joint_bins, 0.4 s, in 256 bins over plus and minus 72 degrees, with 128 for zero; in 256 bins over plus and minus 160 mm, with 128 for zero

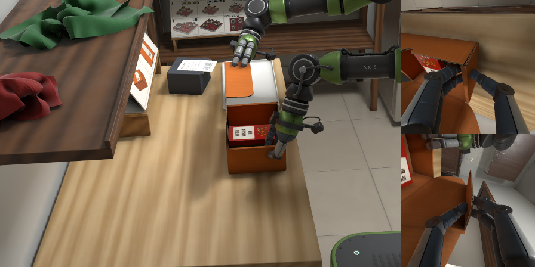R joints 7 -1 83 55 -70 -109, 509 -51 211, 20 98 4, -33 3 94, 0, tips 0 -7 145, 12 12 147, -12 5 145. L joints -15 -13 98 -26 -72 -67, 439 138 66, 32 -34 -88, 12 94 -32, 4, tips 0 11 144, 12 -10 147, -12 -10 146. Torso joints 787. Base. Camera 525 1422 912, 6 -85 -52, -100 -2 -8

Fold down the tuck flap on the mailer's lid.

122 122 117 174 173 62 0 128 128 128 128 129 129 128 126 127 128 128 128 128 128 128 0 128 128 128 128 128 128 128 128 128 128 128 128 128
